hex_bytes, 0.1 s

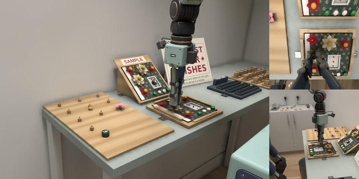R 146 308 788, 0 100 0, 57 0 82, 13. Base. Camera 363, 1 34 94, 100 -4 0

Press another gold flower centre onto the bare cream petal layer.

80080081D800800800FFF800800800
